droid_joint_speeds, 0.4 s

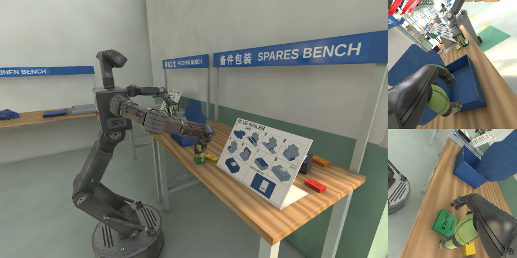R joints 68 78 -88 87 129 -59 -85, 413 -390 40, 2 4 -100, 26 96 4, 84, tips 15 -3 124, 24 96 126, 6 96 125, -10 41 66, -22 39 60. L joints 90 53 -91 100 123 -52 -47, 472 122 185, 3 -19 -98, -14 97 -19, 43, tips 15 -18 124, 24 -76 125, 6 -76 125, -10 -40 66, -21 -39 60. Torso joints 454. Base. Camera -119 -1263 543, 47 83 -31, 86 -50 -3

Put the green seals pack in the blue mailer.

[-0.08, -0.06, -0.04, -0.08, 0.05, 0.08, -0.11, 0.13, 0.000, 0.000, 0.000, 0.000, 0.000, 0.000, 0.000, 0.000, 0.000, 0.000, 0.000, 0.000, 0.000, 0.000, 0.000, 0.00, 0.00, 0.00, 0.00, 0.00, 0.00, 0.00, 0.55, 0.000, 0.000, 0.000, 0.000, 0.000, 0.000, 0.000, 0.000, 0.000, 0.000, 0.000, 0.000, 0.000, 0.000, 0.000, 0.001, 0.000, 0.000, 0.000]
